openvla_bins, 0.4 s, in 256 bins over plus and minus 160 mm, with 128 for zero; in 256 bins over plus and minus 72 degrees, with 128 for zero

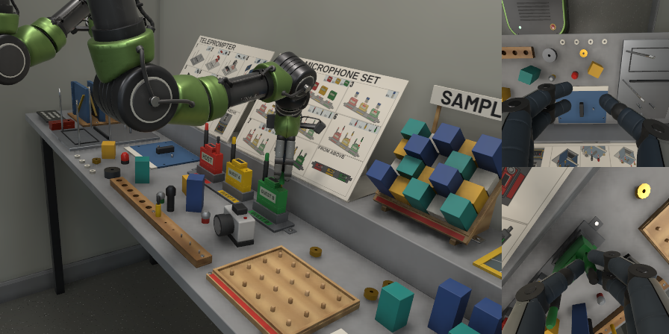R 73 13 1019, -7 96 27, -7 26 -96, 1, tips 0 -8 146, 12 11 147, -12 8 146. L -421 -270 1244, -8 93 35, -52 -34 79, 31, tips 0 25 145, 12 -23 147, -12 -24 146. Base. Camera 501, 8 -93 -36

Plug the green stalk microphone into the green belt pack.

128 130 129 128 128 128 0 128 128 128 128 128 128 128 128 128 128 128 128 128 128 128 63 128 128 128 128 128 128 128 128 128 128 128 128
